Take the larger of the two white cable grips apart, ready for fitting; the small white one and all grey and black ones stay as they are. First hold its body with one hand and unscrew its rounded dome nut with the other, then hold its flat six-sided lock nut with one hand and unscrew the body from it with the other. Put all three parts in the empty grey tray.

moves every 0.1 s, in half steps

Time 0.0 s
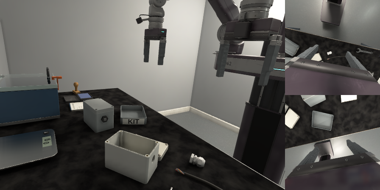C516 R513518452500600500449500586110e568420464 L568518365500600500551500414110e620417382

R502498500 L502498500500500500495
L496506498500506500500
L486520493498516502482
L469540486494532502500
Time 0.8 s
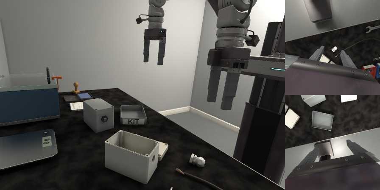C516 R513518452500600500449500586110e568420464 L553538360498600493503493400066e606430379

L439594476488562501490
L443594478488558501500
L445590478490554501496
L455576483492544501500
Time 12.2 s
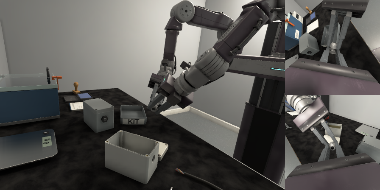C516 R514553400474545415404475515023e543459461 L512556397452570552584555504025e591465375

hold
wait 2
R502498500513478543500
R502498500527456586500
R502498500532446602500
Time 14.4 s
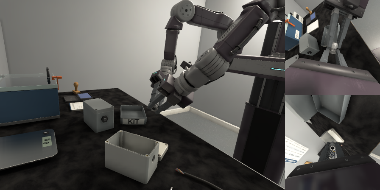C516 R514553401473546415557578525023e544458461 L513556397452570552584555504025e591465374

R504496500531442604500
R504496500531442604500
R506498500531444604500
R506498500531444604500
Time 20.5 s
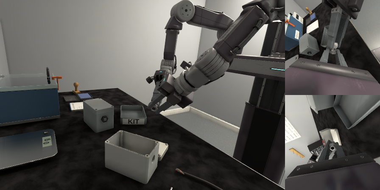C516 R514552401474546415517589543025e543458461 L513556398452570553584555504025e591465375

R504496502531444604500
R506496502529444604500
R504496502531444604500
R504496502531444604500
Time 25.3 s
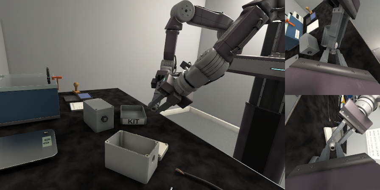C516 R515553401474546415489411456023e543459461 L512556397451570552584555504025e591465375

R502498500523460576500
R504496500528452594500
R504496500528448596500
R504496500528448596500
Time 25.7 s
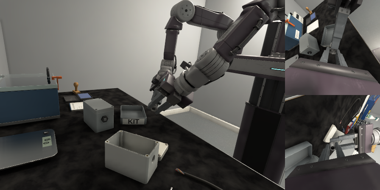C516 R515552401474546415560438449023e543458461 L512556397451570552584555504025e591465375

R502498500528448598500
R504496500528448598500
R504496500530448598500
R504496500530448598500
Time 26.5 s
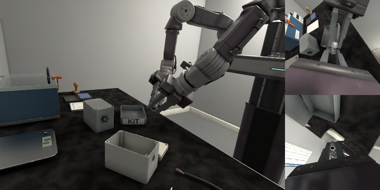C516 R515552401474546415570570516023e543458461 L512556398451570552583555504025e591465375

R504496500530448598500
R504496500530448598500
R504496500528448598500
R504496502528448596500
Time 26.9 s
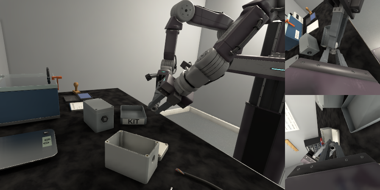C516 R515552401474545415497588548023e543458461 L513556398452570552584555504025e591465375

R504496502530448596500
R504496502530448598500
R504496502528448598500
R504496502528448596500
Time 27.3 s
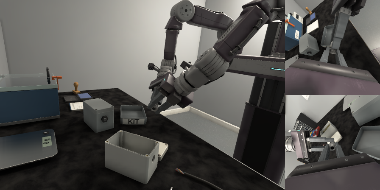C516 R515552401474546415427548548023e543458461 L513556398452570552584555504025e591465375

R504496502526452590500
R504496502518468559500
hold
hold
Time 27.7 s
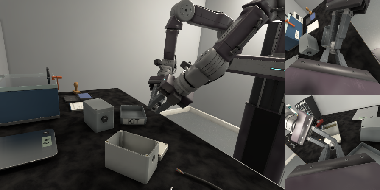C516 R515552401474546415408514536023e543458461 L513556398452570553584555504025e591465375

hold
R504496502498500500517
hold
hold
hold
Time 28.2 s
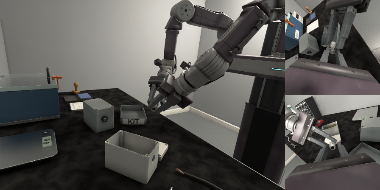C516 R515552402474545415408515536040e543458462 L512556397452570552584555504025e591465375

R502498498493512478500
R502498498482534437500
R502498498472548408500
R504500500468554398500
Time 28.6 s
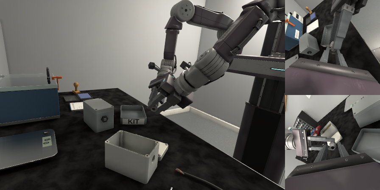C516 R515552401474545415437560550040e543458462 L512556397451570552584555504025e591465375

R504500500468554398500
R502498498470554398500
R502498498468554398500
R502498498468556398500
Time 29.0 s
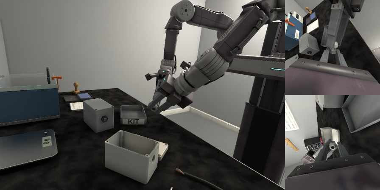C516 R515552401474545415517589542040e543458461 L512556397451570552584555504025e591465375

R502498500468556398500
R502498500468554398500
R502498500468554398500
R502498498469554396500
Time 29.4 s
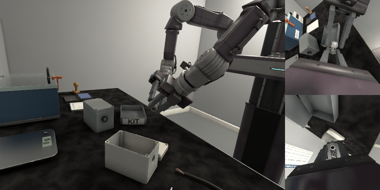C516 R515552401474545415584554503040e543458461 L512556397451570552584555504025e591465375

R504498498469554396500
R504500498470556398500
R502500500470556398500
R502498500468556398500
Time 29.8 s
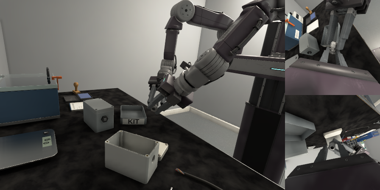C516 R515552401474546415590479462040e543458461 L512556397451570552584555504025e591465375

R502498500468554398500
R502498498468554398500
R502498498477544420460
R502498498489522459500
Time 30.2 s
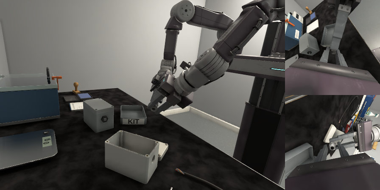C516 R515552401474546415542426448032e543458461 L512556397451570552584555504025e591465375

hold
R504498500
hold
hold
R504498500507488522500
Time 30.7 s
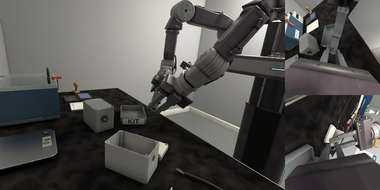C516 R515552401474546415541425448023e543458461 L512556397452570552584555504025e591465375

R504498500518466563500
R504496500528450592500
R504496500530446600500
R504496500530444602500
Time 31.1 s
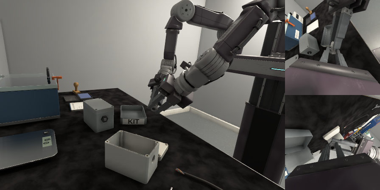C516 R515552401474546415586471458023e544458461 L512556397452570552584555504025e591465375

R504498500529444604500
R504498500529444604500
R504498502530446602500
R504496502532446602500
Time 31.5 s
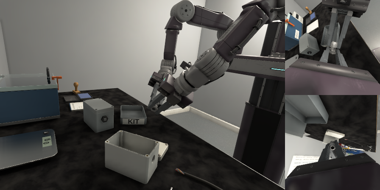C516 R515552401474546415588547498023e543458461 L512556397452570552584555504025e591465375

R504496502531444604500
R504496500531444604500
R502496500530444602500
R504496502530444602500
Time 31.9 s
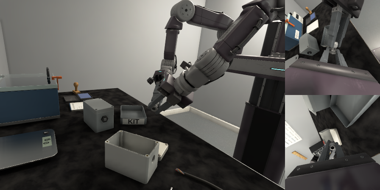C516 R515552401474546415526588540023e543458461 L512556397452570552584555504025e591465375

R504496502530444602500
R504496502532446602500
R504496502531446604500
R504496502529444604500
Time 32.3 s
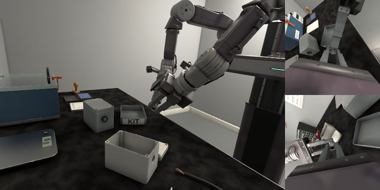C516 R515552401474546415444565552023e543458461 L512556398452570552584555504025e591465375

R504496502532444602500
R504496502525458580500
R502498500511478541500
R502498498
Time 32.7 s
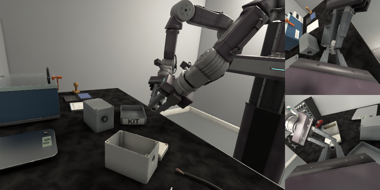C516 R515552402474545415408516536023e543458462 L512556397451570552584555504025e591465375

hold
hold
R506494506
R505490516502500498500
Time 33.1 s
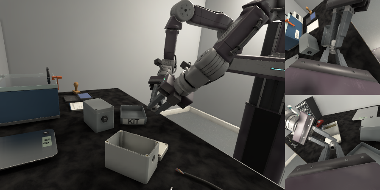C516 R515551403475545415408515536023e543458462 L512556397452570552584555504025e591465375

R496490530508500493500
R483492543517500487500
R464502556529504480500
R448512565542508477500
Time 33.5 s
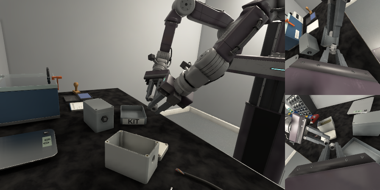C516 R510551412480561423410520540023e545451467 L512556397451570552584555504025e591465375

R437520570547518479500
R433526572549526487500
R434532566546530497500
R438536558542530505500
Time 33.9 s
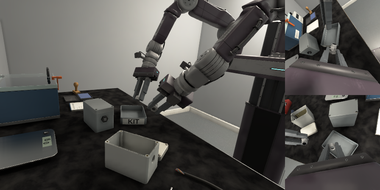C516 R496558427474583451421511560023e547446466 L512556397451570552584555504025e591465375

R453540543532526506500
R468540528520520505500
R485542511510510505500
R496544500504504502500
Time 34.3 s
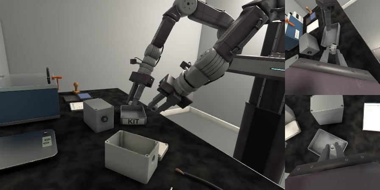C516 R489567432467588465428500569023e545451462 L512556397451570552584555504025e591465375

R498542496
R500538496
R500528496
R502516496
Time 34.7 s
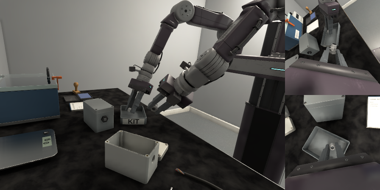C516 R489574432467588465428500570023e543459461 L512556397451570552584555504025e591465375

R504508498
R504500500500500500510
hold
hold
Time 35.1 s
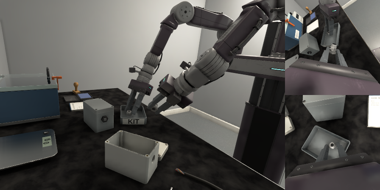C516 R489575432467588465428500570033e543460461 L512556397451570552584555504025e591465375

R502498498
hold
hold
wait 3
R506498500
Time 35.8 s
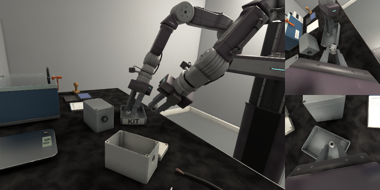C516 R489575431467588465428500570033e543460461 L512556397451570552584555504025e591465375

hold
hold
hold
R504484500
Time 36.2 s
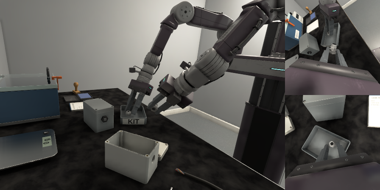C516 R489575431467588465428500570033e543460461 L512556397451570552584555504025e591465375

R506470502
R510450503498502500500
R512438503496508496500
R514440499487526487500
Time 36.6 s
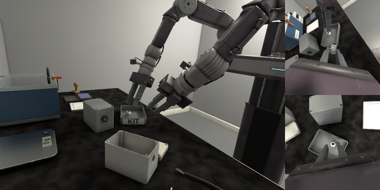C516 R490564432467588465432503573033e545451462 L512556397452570552584555504025e591465375

R518454493477544477500
R521470487466562464500
R521482483461576455500
R523488481457584449500
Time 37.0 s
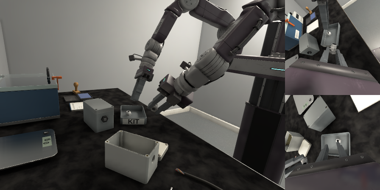C516 R494559429472586458478537590033e547446463 L512556397452570552584555504025e591465375

R523488481457586445500
R523486481458588443500
R523486479460588441500
R523486479460586439500
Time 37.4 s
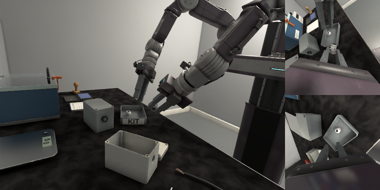C516 R498556425478583448552555566033e547445465 L512556397451570552584555504025e591465375

R521488479462586437500
R521488481462584435500
R521488481462582433500
R521488481464582432500
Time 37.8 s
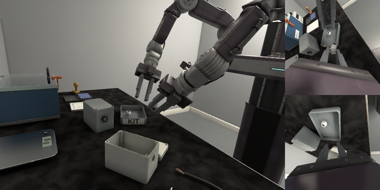C516 R502554421481577439596528506033e547446467 L512556397451570552584555504025e591465375

R521490479466582430500
R521490479467580428500
R521490479465578428500
R519490481465576426500
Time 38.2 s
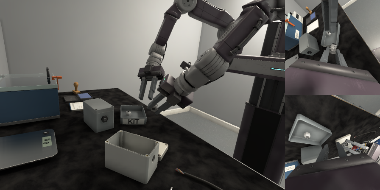C516 R506552417482570431582472450033e546447467 L512556397451570552584555504025e591465375

R519492481467574424500
R521494481467574422500
R521494481467572422500
R521492481465570420500
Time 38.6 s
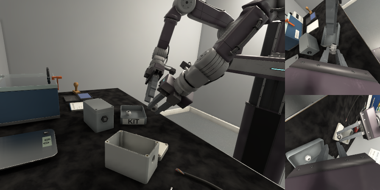C516 R509551413482562424518426435033e546449467 L512556397451570552584555504025e591465375

R519492481465568418500
R519494481465566416500
R519496481465564416500
R519496481463564415500
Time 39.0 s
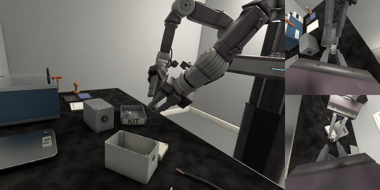C516 R513550409479554418443425465033e545451467 L512556397451570552584555504025e591465375

R519496481463562415500
R517498481465554420500
R514500477468546430500
R506506472477532450500
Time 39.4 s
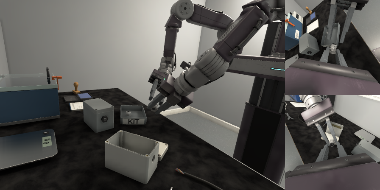C516 R516551405475546415407465509033e544455465 L512556397451570552584555504025e591465375

R500510468488520471500
R498512472495508488500
R497508480
R501504490500500500500
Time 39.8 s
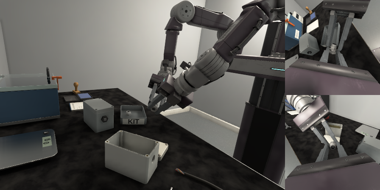C516 R514553400474545415405474515033e543459460 L512556397451570552584555504025e591465375

R502498498500500500467
hold
hold
hold
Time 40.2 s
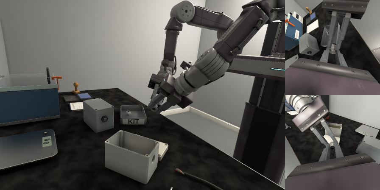C516 R514553400474545415405474515019e543459460 L513556397451570552584555504025e591465375

L502498500500500500510
L502498500500500500507
hold
hold
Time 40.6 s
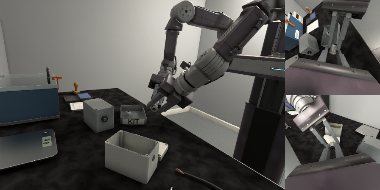C516 R515553400474545415405474515019e543459460 L512556397452570552584555504032e591465375

R502498500
L502500496
L501502490
L501504488
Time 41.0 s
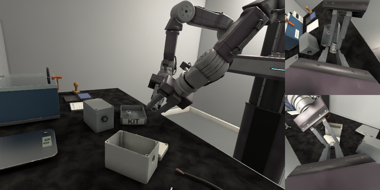C516 R515553400474545415405474515019e543459460 L512556396452570552584555504032e591466374

L501502490
L500500494
hold
hold
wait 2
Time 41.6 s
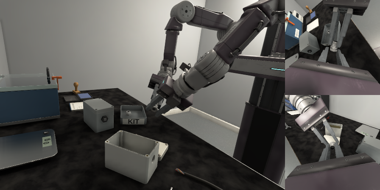C516 R515553400474545415405474515019e543459460 L512557395452570552584555504032e591467373

L504498500500500500468
hold
hold
hold
hold
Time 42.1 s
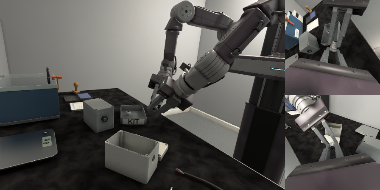C516 R514553400474545415405474515019e543459460 L512557395452570552584554504024e591467373

hold
R504498500513478543500
R504498500527454586500
R504498500534446602500
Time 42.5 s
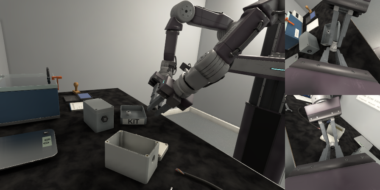C516 R514553400474545415422439491019e543459460 L512557395452570552584555504024e591467373

R502498500531446604500
R504498500531444604500
R504500500533444604500
R502498500533444604500
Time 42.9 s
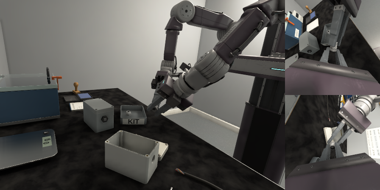C516 R515553400474546415494411454019e543459460 L512557395452570552584555504024e591467373

R502498500531444604500
R504498500531444604500
R504498502531446604500
R504496500531444604500
